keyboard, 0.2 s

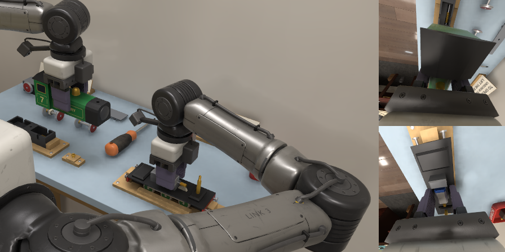R 19 588 735, 0 100 0, 46 0 89, 34. L -207 497 857, 0 100 1, 47 0 88, 44. Base. Camera 1499, 5 53 84, 100 -10 0

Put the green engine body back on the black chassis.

R> r14 L> x7
